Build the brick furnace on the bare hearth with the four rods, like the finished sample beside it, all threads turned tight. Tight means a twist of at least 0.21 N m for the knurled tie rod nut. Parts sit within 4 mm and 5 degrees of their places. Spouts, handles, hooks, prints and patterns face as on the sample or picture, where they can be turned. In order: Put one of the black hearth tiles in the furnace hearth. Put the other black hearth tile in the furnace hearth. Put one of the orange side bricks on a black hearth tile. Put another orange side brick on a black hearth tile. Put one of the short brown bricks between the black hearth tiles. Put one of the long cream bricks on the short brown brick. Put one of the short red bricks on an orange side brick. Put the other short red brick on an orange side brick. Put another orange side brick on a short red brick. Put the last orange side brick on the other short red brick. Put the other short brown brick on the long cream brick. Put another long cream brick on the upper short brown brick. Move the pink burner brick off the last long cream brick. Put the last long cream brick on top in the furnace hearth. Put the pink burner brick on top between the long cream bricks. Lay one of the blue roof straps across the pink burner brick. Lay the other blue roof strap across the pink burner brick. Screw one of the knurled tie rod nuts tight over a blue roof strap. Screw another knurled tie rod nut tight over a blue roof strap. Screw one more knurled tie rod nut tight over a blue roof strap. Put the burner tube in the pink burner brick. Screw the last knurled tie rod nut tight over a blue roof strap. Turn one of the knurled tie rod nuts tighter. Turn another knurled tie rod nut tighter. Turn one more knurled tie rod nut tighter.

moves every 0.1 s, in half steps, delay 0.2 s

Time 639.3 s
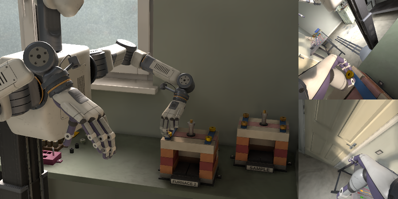C517 R467601485500600500591500459096t515488623i521606624m504606625r487607622l472604602e373591477 L523673685499600500557500582024t518474624i523434626m505436625r490457556l478458550e474599740

Lt498505500m502493501r500502507l501502506
Lt499501500r500501504l501501502
Lr500499504l500500502
Lr500500502l500500502
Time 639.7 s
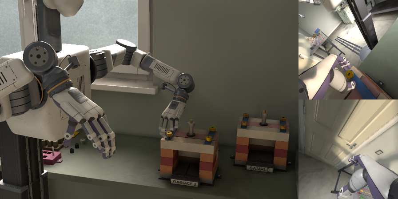C517 R467601485500600500591500459096t515488623i521606624m504606625r487607622l472604602e373591477 L523673685499600500557500582042t516482624i524425626m506425625r490459562l478460555e474599740

Lr500500502
L500494500
L497480498r500501501l500500502e486512503
L489462495r500501501e477512506
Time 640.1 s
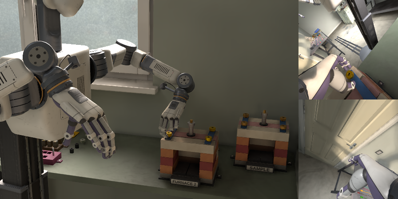C517 R467601485500600500591500459096t515488623i521606624m504606625r487607622l472604602e373591477 L523673685499600500557500582041t515481624i524425626m506425626r490459564l478460558e474599740

L467448488r500501501l501500501
L441438480500500500500
L422436473
L413436469
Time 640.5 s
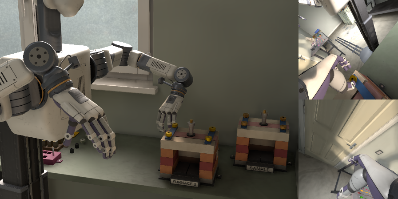C517 R467601485500600500591500459096t515488623i521606624m504606625r487607622l472604602e373591477 L519665684500600500557500582041t515481624i524425626m506425626r490460566l479461559e470600741

L411438468e432518506
L409438467e434520502
L414440467e440520501
L419446471
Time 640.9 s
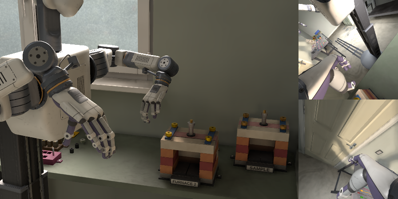C517 R467601485500600500591500459096t515488623i521606624m504606625r487607622l472604602e373591477 L504654678500600500557500582041t515481624i524425626m506425626r490460566l479460559e456603743

L436456477
L458470484
L481486492
hold
